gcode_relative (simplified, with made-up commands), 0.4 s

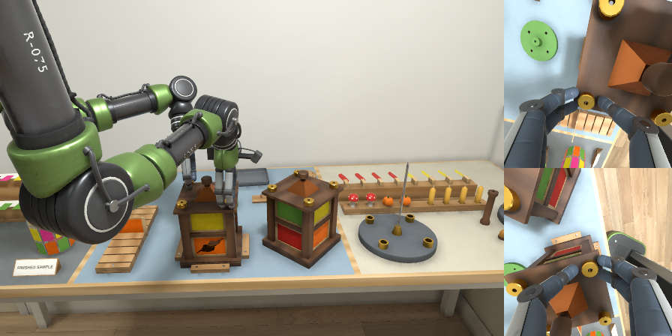R 500 -93 193, -5 -3 -100, -86 -51 6, 28, tips 0 -23 146, 12 22 147, -12 22 147. L 509 67 191, 3 4 -100, -67 -74 -5, 28, tips 0 23 146, 12 -22 147, -12 -22 146. Base. Camera -35 -636 624, 69 59 -42, 64 -77 -4

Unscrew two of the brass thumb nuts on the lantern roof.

T1 G91 G1 X-0.5 Y-0.1 Z-0.2 A0.0 B-0.1 C-0.2 S26.2
T1 M100 (thumb) 0.0 1.8 0.1
T1 M100 (index) 0.0 -1.9 0.5
T1 M100 (middle) 0.0 -2.1 0.0
T2 G91 G1 X0.0 Y0.0 Z0.0 A0.0 B0.0 C0.0 S26.5
T2 M100 (thumb) 0.0 -2.0 0.0
T2 M100 (index) 0.0 1.9 0.0
T2 M100 (middle) 0.0 2.1 0.0
